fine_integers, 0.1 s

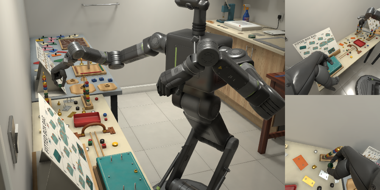R 441 -571 182, -3 -2 -100, 58 -82 0, 7, tips 16 29 124, 16 59 125, 6 44 64, -10 42 57, -22 41 51. L 431 202 375, -27 -28 -92, -76 65 3, 29, tips 15 -16 124, 15 -78 125, 6 -44 74, -10 -41 66, -22 -39 59. Base. Camera 1232 872 826, -64 -65 -41, -71 70 1
44125,-57113,18204,29812,9505,-505,747,1564,2949,12438,1566,5943,12508,622,4450,6398,-975,4184,5678,-2167,4142,5129,43087,20174,37464,11534,-25054,2022,2927,1496,-1632,12440,1494,-7761,12525,616,-4358,7411,-997,-4067,6559,-2170,-3860,5928,0,0,0

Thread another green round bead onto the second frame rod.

39406,-57812,21876,29115,11430,-499,0,1634,4328,12055,1771,4617,12050,618,4521,6252,-1060,4248,5566,-2131,4127,5118,43045,20150,37486,11536,-25057,2020,2953,1511,-1592,12437,1497,-7746,12527,612,-4346,7369,-1001,-4061,6516,-2146,-3863,5934,1,5,3
